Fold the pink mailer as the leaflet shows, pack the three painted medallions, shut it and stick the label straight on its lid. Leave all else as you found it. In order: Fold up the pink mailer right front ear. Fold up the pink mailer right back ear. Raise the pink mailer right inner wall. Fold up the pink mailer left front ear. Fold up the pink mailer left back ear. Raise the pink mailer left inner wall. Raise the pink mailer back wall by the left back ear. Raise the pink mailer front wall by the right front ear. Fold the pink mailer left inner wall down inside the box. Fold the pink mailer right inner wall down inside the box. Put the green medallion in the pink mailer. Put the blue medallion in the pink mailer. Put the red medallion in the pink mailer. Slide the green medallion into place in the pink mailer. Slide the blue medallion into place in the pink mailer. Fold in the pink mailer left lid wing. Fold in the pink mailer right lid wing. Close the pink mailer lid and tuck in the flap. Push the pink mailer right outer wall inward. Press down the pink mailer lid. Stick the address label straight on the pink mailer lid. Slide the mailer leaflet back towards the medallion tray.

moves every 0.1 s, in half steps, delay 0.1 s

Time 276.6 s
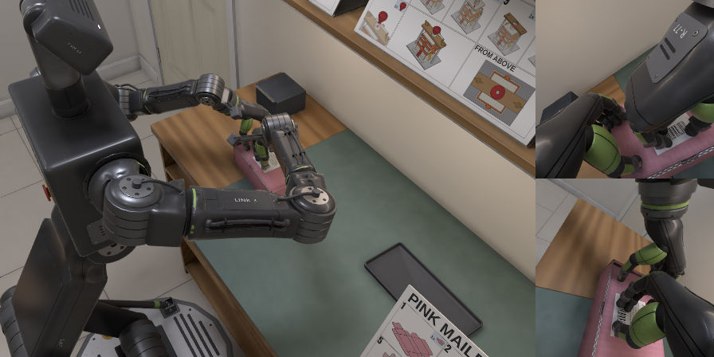C546 R495754508501600499476501597020t515529624i524564625m506564625r490540566l478539560e518696413 L493754526511598487412503452057t515490624i521416626m504419624r487417622l473414609e398734544

Lm499489503r500496500
Lm499488503r500496500
hold
R500492496t500495500i500505500m501508501 L498510499m499487503
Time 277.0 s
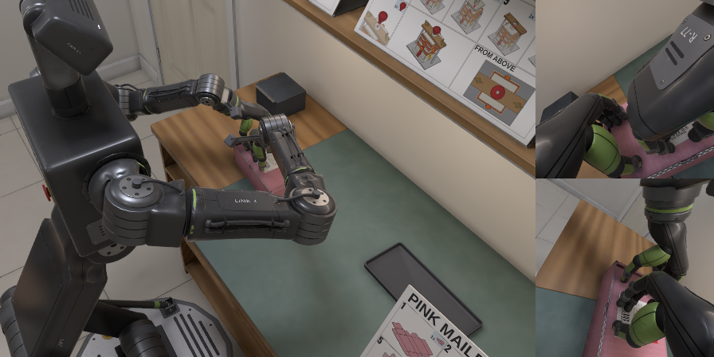C546 R494754508501600499476501597020t515530624i524564625m506564625r490540566l478539560e518696413 L493754526511598487412503452057t515490624i521416626m504419625r488414622l473414609e398734544

R501464494m501510501 L498490499
R512442481497504501500m500506500 L492470503498502504500m499487503r500501500
R525438457495512502500m499499499 L480454506503506499500m500495501r500503500
R536444433494518504500 L462450512507510494500m501507499
